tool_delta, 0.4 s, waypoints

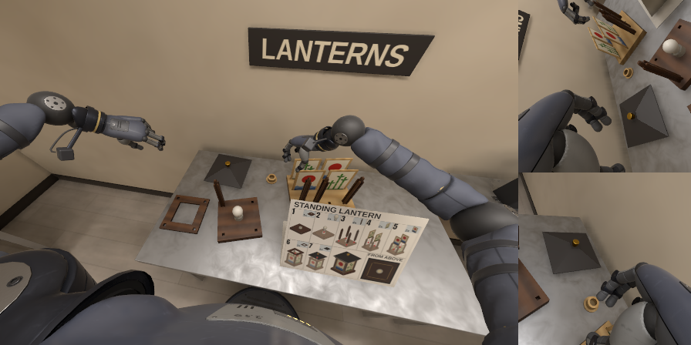R 118 446 409, -14 99 -7, -52 -1 85, 40, tips 15 19 124, 24 74 125, 7 74 125, -10 40 65, -22 39 59. L -368 393 437, -3 91 42, -100 0 -9, 50, tips 15 -14 124, 23 -80 125, 6 -79 125, -10 -40 66, -21 -39 60. Base. Head 12 50. Camera 764, 0 77 64, 100 0 0

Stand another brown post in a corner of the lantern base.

R401447523489525541501t500500500i500500500m500500500r500500500l500500500 L500500500500500500499t500500500i500500500m500500500r500500499l500500500 B500500500 E499500
